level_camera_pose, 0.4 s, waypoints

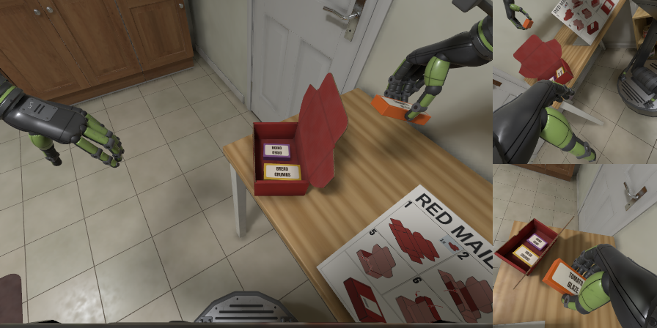R 294 303 357, -19 95 -25, -12 23 96, 41, tips 15 17 124, 21 73 125, 4 72 126, -12 72 122, -28 90 109. L -322 383 285, 1 100 -1, -100 1 1, 96, tips 16 13 123, 21 -106 124, 4 -106 126, -13 -107 122, -27 -101 104. Base. Head 0 54. Camera 1418, 0 81 59, 100 0 0
R574576339481595475488523596041t500500500i500500500m500500500r500500500l500500500 L420596321501600499400501501096t500500500i500500500m500500500r500500500l500500500 B500500500 E500500

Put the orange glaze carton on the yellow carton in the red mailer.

R549571343487596476493523597026t498511498i500499500m500490497r500497499 L419596321t499499501l499497498
